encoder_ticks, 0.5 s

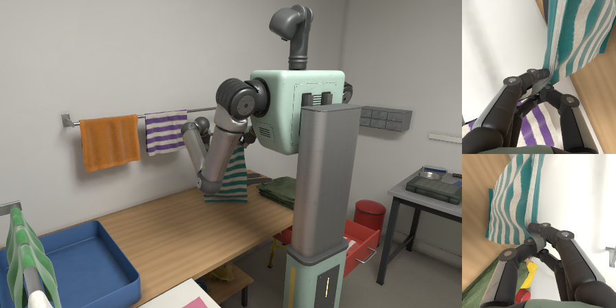R joints 22 21 -39 132 -63 -97 117, 517 -73 1161, 81 1 -58, 57 -19 80, 0, tips 0 0 143, 23 -8 143, 0 13 150, -23 -12 139. L joints 16 7 -3 114 -63 -59 43, 627 87 1160, 72 -40 -57, -44 37 -82, 0, tips 0 -1 142, 23 7 143, 0 -12 150, -23 11 140. Torso joints 935. Base. Camera -687 726 1550, 81 -50 -30, -52 -85 1
2294,2292,1600,3546,1333,946,3379,0,0,0,143,23,-8,143,0,13,150,-23,-12,139,2228,2129,2014,3347,1330,1374,2535,0,0,-1,142,23,7,143,0,-12,150,-23,11,140,935,0,0,2048

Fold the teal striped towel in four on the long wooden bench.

2193,2234,1582,3530,1358,933,3357,0,0,22,127,23,-14,139,0,-14,138,-23,-12,139,2195,2257,1986,3378,1185,1418,2747,1,0,-22,127,23,15,138,0,13,138,-23,11,140,935,0,0,2048
